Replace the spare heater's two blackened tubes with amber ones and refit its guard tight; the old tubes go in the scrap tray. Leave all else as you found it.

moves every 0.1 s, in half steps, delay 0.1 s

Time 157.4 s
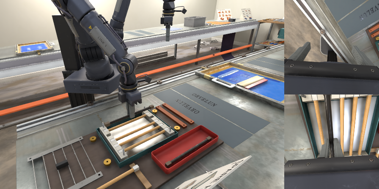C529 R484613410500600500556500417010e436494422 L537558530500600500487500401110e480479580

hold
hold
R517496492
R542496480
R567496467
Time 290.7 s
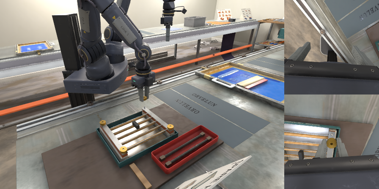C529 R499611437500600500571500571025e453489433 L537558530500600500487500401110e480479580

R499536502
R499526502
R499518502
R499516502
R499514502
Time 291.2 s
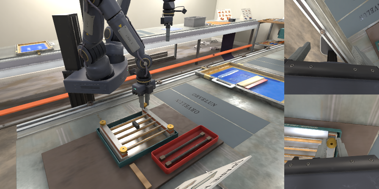C529 R499620437500600501571500571025e461494429 L537558530500600500487500401110e480479580

R499508502500498500500
R499502502
hold
hold
R499502502500550500500
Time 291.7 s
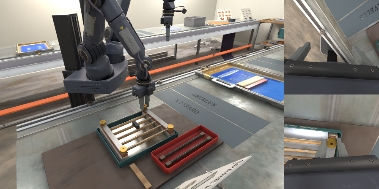C529 R499621437500600501570500571025e462494429 L537558530500600500487500401110e480479580

R499502502500600500500
R499502502500618500500
R499502502500622500500
R499502502500622500500
R499502502500620500500
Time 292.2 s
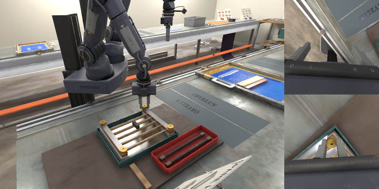C529 R499621437500600501597500477024e466492435 L537558530500600500487500401110e480479580

R499502502500622500500
R499502502500620500500
R499502502500622500500
R499502502502622501500
R499502502502620501500
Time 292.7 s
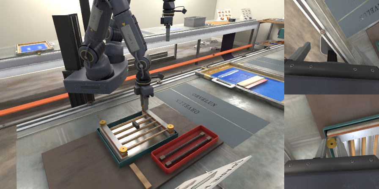C529 R499621437500600500521500402024e471490443 L537558530500600500487500401110e480479580

R499502502500620500500
R499502502500620500500
R499502502502622501500
R499502502502624501500
R499502502500624500500
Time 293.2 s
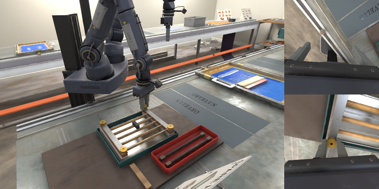C529 R499622437500600500422500438024e476489452 L537558530500600500487500401110e480479580

R499502502500622500500
R499502502500622500500
R499502502500620500500
R499502502500620500500
R499502502500620500500
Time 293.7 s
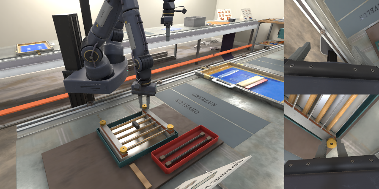C529 R499622437500600500406500533024e481490459 L537558530500600500487500401110e480479580

R499502502500614500511
R500502500500574500500
hold
R500502500500506500500
R499500502500494500500
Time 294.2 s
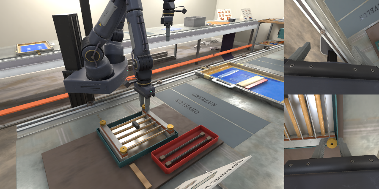C529 R499622437500600500445500584035e486492467 L537558530500600500487500401110e480479580

R498498503500452500500
R496498502500410500500
R497498501500390500500
R500498500500386500500
R499498502501388498500
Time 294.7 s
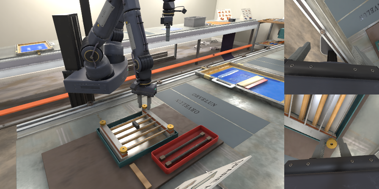C529 R499622437500600500405500532035e483490461 L537558530500600500487500401110e480479580

R499498502501386498500
R497498501500384500500
R499498502500386500500
R499498502500386500500
R497498501500386500500
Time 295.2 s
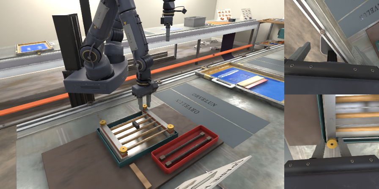C529 R499622437500600501426501433035e477489452 L537558530500600500487500401110e480479580

R497498501498386499500
R499498502498386499500
R499498502500388500500
R499498502500386500500
R497498501500386500500
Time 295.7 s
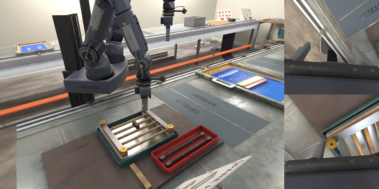C529 R499622437500600500535500406035e470490442 L537558530500600500487500401110e480479580

R497498501500388500500
R499498502501386498500
R499498502501388498500
R499498502498386499500
R499498502498386499500
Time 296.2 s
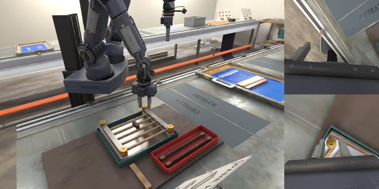C529 R499621437500600500599500485035e465492434 L537558530500600500487500401110e480479580

R498498503500386500500
R497498501500394500465
R497498501500432500500
hold
hold
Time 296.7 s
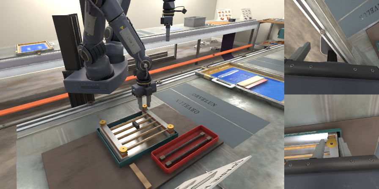C529 R499621437500600500584500554035e462494430 L537558530500600500487500401110e480479580

R499498502501500498500
hold
R499498502500508500500
R499498502500550500500
R499500502500594500500
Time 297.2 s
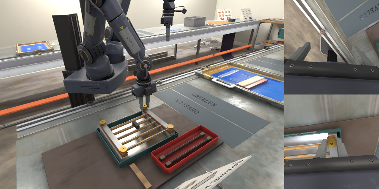C529 R499621437500600501588500548024e462494430 L537558530500600500487500401110e480479580

R499500502500614500500
R499500502500618500500
R499500502500620500500
R499500502500622500500
R499500502500620500500
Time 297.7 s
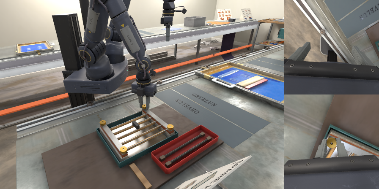C529 R499621437500600500584500446024e466492436 L537558530500600500487500401110e480479580

R499500502502620501500
R501500503502620501500
R501500503502620501500
R501500503502620501500
R499500502502620501500
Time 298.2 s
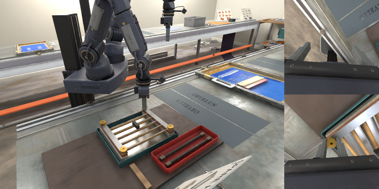C529 R499621437500600500489500401024e471490444 L537558530500600500487500401110e480479580

R500500500502622501500
R500500500502620501500
R500500500500620500500
R500500500500620500500
R500500500500618500500e528504542
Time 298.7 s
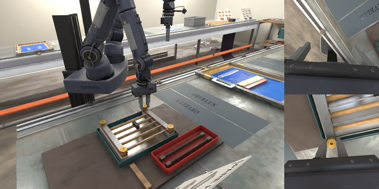C529 R499621437500600500406500467024e477489452 L537558530500600500487500401110e480479580

R500500500500622500500
R500500500500618500500
R500500500500620500500
R499500502500620500500
R499500502500610500511
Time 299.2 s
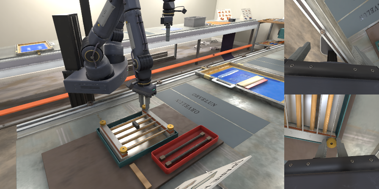C529 R499622437500600500429500571024e484491463 L537558530500600500487500401110e480479580

R499498502500572500500
hold
hold
hold
hold
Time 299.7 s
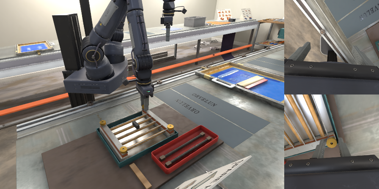C529 R499621437500600500465500594035e487492469 L537558530500600500487500401110e480479580

R497500501
hold
hold
hold
R499498502500454500500
R499498502500406500500
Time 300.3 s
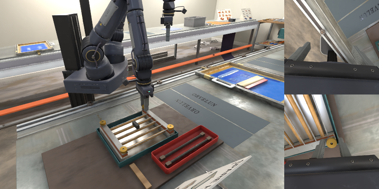C529 R499622437500600500453500588035e486492468 L537558530500600500487500401110e480479580

R498498499500386500500
R498500499500386500500
R499498502500384500500
R499498502500386500500
R497498501500386500500
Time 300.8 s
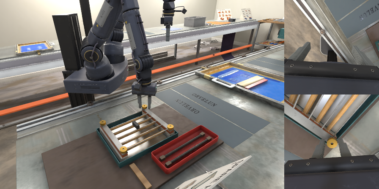C529 R499621437500600500401500511035e481490459 L537558530500600500487500401110e480479580

R497498501500388500500
R499498502500384500500
R499500502501384498500
R497500501501384498500
R497498501500388500500
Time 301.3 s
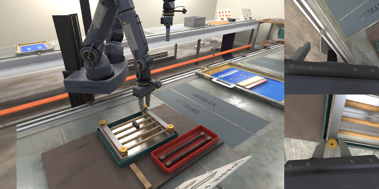C529 R499622437500600501442501419035e475489450 L537558530500600500487500401110e480479580

R499498502498386499500
R499498502498388499500
R498498503500386500500
R497498501500388500500
R498498499500386500500
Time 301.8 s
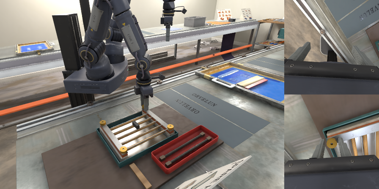C529 R499622437500600501544501410035e470490442 L537558530500600500487500401110e480479580

R499498502500384500500
R499500502500388500500
R499500502499386497500
R498498503501386498500
R498498503500396500465
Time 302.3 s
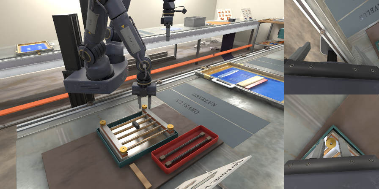C529 R499622437500600500600500495035e465492434 L537558530500600500487500401110e480479580

R497498501500432500500
hold
R499498502
R499498502498500499500
hold
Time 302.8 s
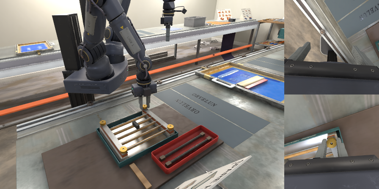C529 R499622437500600500594500535024e463494431 L537558530500600500487500401110e480479580

R499498502500508500500
R499500502500550500500
R499500502500596500500
R499500502500616500500
R499500502500618500500
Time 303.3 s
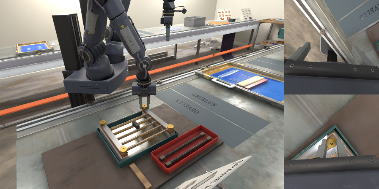C529 R499622437500600500598500479024e465492434 L537558530500600500487500401110e480479580

R499500502500622500500
R499500502500620500500
R501500503500618500500
R501500503502620501500
R501500503502622501500
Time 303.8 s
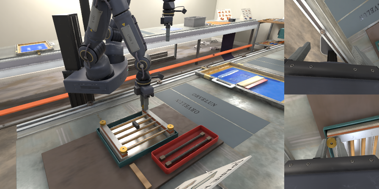C529 R499622437500600500534500406024e469490441 L537558530500600500487500401110e480479580

R501500503502620501500
R501500503500620500500
R500500500500620500500
R500500500500622500500
R500500500500618500500
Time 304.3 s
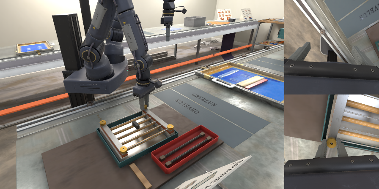C529 R499622437500600500429500429024e475489449 L537558530500600500487500401110e480479580

R500500500500618500500
R500500500500618500500
R500500500500622500500
R500500500500620500500
R500500500500618500500
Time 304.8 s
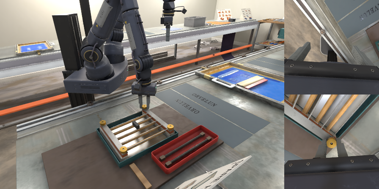C529 R499622437500600500406500533024e481490458 L537558530500600500487500401110e480479580

R499500502500618500500
R499500502500622500500
R499500502500612500511
R499500502500570500500
hold
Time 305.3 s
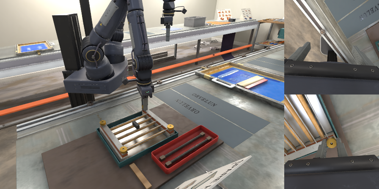C529 R499622437500600500481500598024e487492469 L537558530500600500487500401110e480479580

hold
hold
R497498501500500500500
hold
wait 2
R497498501500452500500
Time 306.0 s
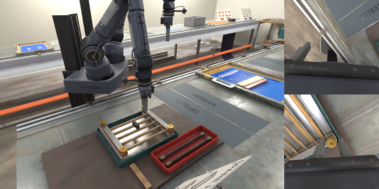C529 R499622437500600500486500599035e488493471 L537558530500600500487500401110e480479580

R497498501500404500500
R498500499501388498500
R499500502501386498500
R499498502500386500500
R499498502500384500500
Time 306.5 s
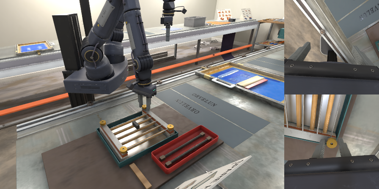C529 R499622437500600501409500542035e482490460 L537558530500600500487500401110e480479580

R499498502500386500500
R497498501498388499500
R497498501498388499500
R499498502500384500500
R499498502500386500500
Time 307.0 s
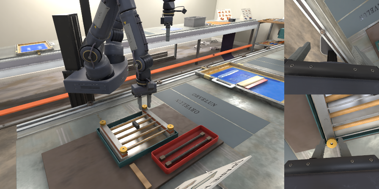C529 R499622437500600500414500450035e477489453 L537558530500600500487500401110e480479580

R499500502500388500500
R497500501500386500500
R497498501500384500500
R499498502500388500500
R499498502500388500500
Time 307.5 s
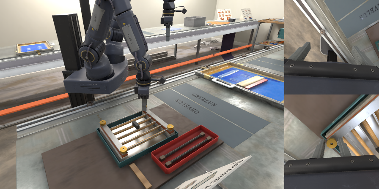C529 R499622437500600500504500400035e472490444 L537558530500600500487500401110e480479580

R499498502500388500500
R499498502501388498500
R497498501501386498500
R497498501498386499500
R499500502498388499500
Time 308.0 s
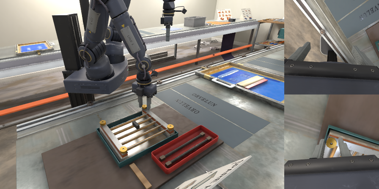C529 R499622437500600501589500455035e466492436 L537558530500600500487500401110e480479580

R499500502500396500465
R499498502500434500500
R497498501500474500500
hold
hold
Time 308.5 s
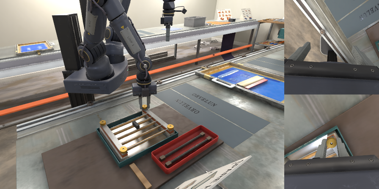C529 R499622437500600500599500515024e464493432 L537558530500600500487500401110e480479580

hold
R499498502501508498500
R499498502500550500500
R499498502500596500500
R501498503500618500500
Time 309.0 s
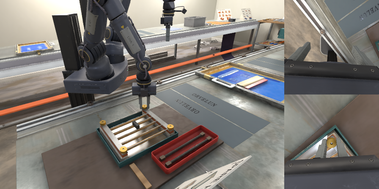C529 R499622437500600501598500479024e465493434 L537558530500600500487500401110e480479580

R501498503500620500500
R501498503500620500500
R501498503500620500500e526492536
R501498503500622500500
R501498503500620500500
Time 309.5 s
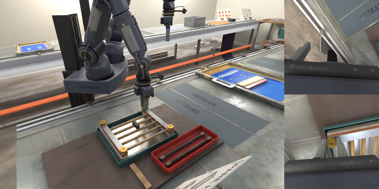C529 R499622437500600500524500403024e471490442 L537558530500600500487500401110e480479580

R501498503502622501500
R499498502502620501500
R500498500500620500500
R500498500500622500500
R500498500502618501500
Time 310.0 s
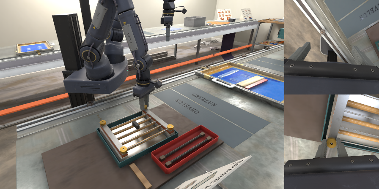C529 R499622437500600500430500429024e475489449 L537558530500600500487500401110e480479580

R500498500502618501500
R500498500500620500500
R500498500500620500500
R500498500500618500500
R500498500500618500500
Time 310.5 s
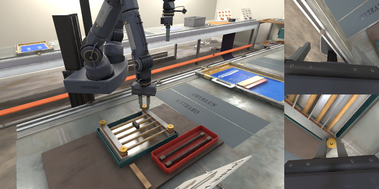C529 R499622437500600501405500531024e481490458 L537558530500600500487500401110e480479580

R499498502500622500500
R499498502500618500500
R499498502502618501500
R499498502502610501500
R499498502500572500500
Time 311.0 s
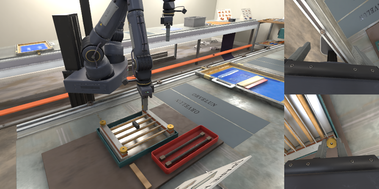C529 R499622437500600501485500599024e488492469 L537558530500600500487500401110e480479580

R499498502500528500500
hold
hold
R497498501500504500518
hold
hold
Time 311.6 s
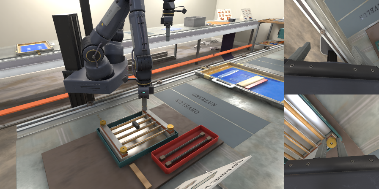C529 R499622437500600500506500600024e490494473 L537558530500600500487500401110e480479580

hold
R499500502
hold
hold
hold
R497478501
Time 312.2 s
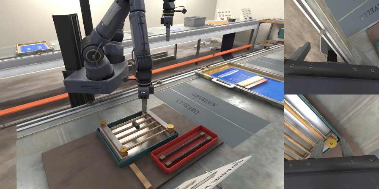C529 R500622437500600500507500600042e490494473 L537558530500600500487500401110e480479580

R496454499500496500500
R493430493500478500500
R488418482500456500504
R482426472500430500500
R477440461500410500518
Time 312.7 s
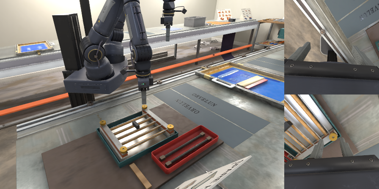C529 R498607435501600501485499599042e476484476 L537558530500600500487500401110e480479580

R475448458499402502500
R475454458497402501515
R474456459498402499500
R474456459500404500514
R474456459500404500500
